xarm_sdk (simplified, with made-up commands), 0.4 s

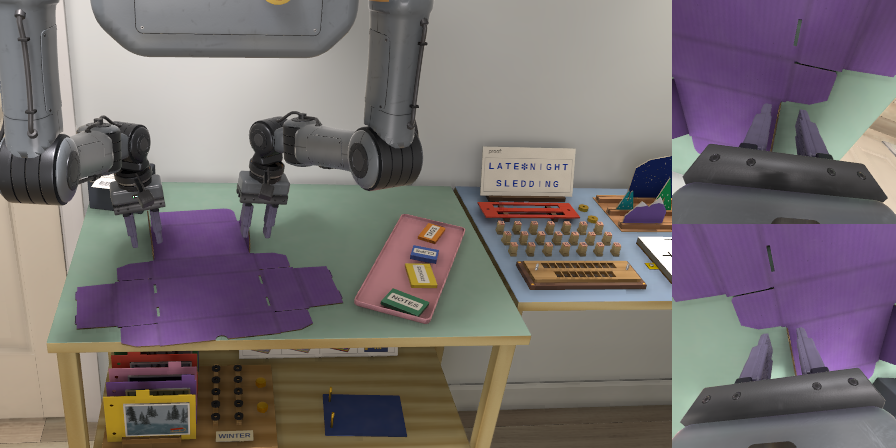R 320 -103 58, -1 12 -99, -5 99 12, 36. L 312 114 58, 1 -13 -99, -4 99 -13, 36. Base. Camera -1019 105 870, 83 -23 -50, -22 -97 8
right.set_servo_cartesian([320.0, -103.4, 58.3, 173.1, -0.2, -176.9])
right.set_gripper_position(326)
left.set_servo_cartesian([311.7, 114.5, 57.8, -172.6, 0.0, -177.4])
left.set_gripper_position(326)
base.move(0.0, 0.0, 0.0)

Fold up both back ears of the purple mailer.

right.set_servo_cartesian([283.6, -154.1, 28.8, 174.9, -0.2, -177.0])
left.set_servo_cartesian([270.6, 160.7, 28.0, -174.7, 0.0, -177.4])
base.move(0.0, -0.1, 0.0)
